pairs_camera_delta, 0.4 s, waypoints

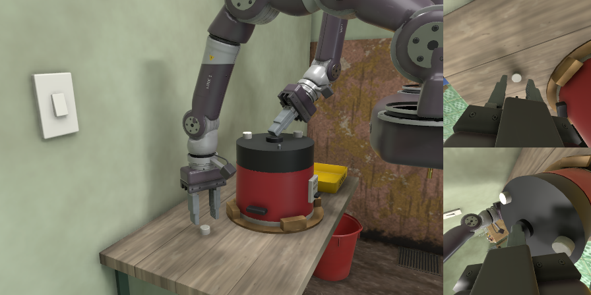R 137 -44 870, -64 75 -19, 59 63 50, 0. L -40 160 802, 2 97 26, 87 -15 48, 42. Base. Camera 402, -3 -97 -25

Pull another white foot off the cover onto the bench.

R: position x=+1 y=+7 z=+2 rotation rx=+0.3 ry=+0.4 rz=-1.1 | L: position x=+12 y=-107 z=-6 rotation rx=+0.1 ry=+2.6 rz=+0.5 | base forward=+0 left=+0 turn_left=+0.0
